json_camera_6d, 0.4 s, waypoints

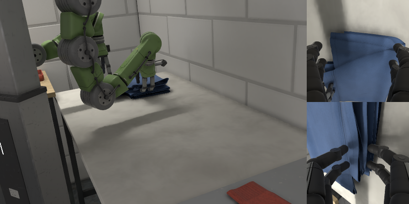R -44 -80 1432, -13 61 78, 34 77 -54, 35, tips 18 -25 146, 18 26 147, -18 25 146, -18 -25 146. L -236 -127 1466, 9 94 33, -35 -28 89, 126, tips 19 74 147, 18 -74 147, -18 -74 147, -18 74 147. Base. Camera 452, -9 -94 -33
{"right": {"position": [-0.044, -0.080, 1.432], "rotation": [0.931, -0.198, 0.308, 0.342, 0.766, -0.544], "gripper": 0.035, "thumb": [0.018, -0.025, 0.146], "index": [0.018, 0.026, 0.147], "middle": [-0.018, 0.025, 0.146], "ring": [-0.018, -0.025, 0.146]}, "left": {"position": [-0.236, -0.127, 1.466], "rotation": [-0.931, 0.199, -0.307, -0.354, -0.278, 0.893], "gripper": 0.126, "thumb": [0.019, 0.074, 0.147], "index": [0.018, -0.074, 0.147], "middle": [-0.018, -0.074, 0.147], "ring": [-0.018, 0.074, 0.147]}, "base": [0.000, 0.000, 0.000]}

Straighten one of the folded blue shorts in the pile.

{"right": {"position": [-0.042, -0.089, 1.422], "rotation": [0.931, -0.197, 0.308, 0.342, 0.766, -0.544], "gripper": 0.035, "thumb": [0.018, -0.025, 0.146], "index": [0.018, 0.026, 0.146], "middle": [-0.018, 0.025, 0.146], "ring": [-0.018, -0.025, 0.146]}, "left": {"position": [-0.236, -0.128, 1.466], "rotation": [-0.935, 0.200, -0.292, -0.340, -0.281, 0.897], "gripper": 0.126, "thumb": [0.019, 0.074, 0.147], "index": [0.018, -0.074, 0.147], "middle": [-0.018, -0.074, 0.147], "ring": [-0.018, 0.074, 0.147]}, "base": [0.000, 0.000, 0.000]}
